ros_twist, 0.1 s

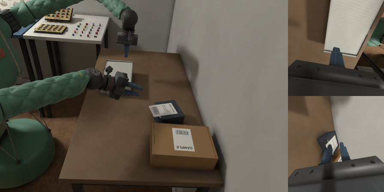R 875 -320 153, 90 21 -37, 37 7 93, 24. L 809 37 145, -5 1 -100, -100 4 5, 0. Base. Camera 830 -1079 704, 8 79 -60, 100 -3 9

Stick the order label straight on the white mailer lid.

right_twist: {linear: {x: 0.094, y: -0.171, z: -0.117}, angular: {x: 0.02, y: -0.12, z: 0.23}}
right_gripper: {position: 0.024}
left_twist: {linear: {x: 0.000, y: 0.000, z: 0.000}, angular: {x: 0.00, y: 0.00, z: 0.00}}
left_gripper: {position: 0.000}
cmd_vel: {linear: {x: 0.000, y: 0.000}, angular: {z: 0.00}}
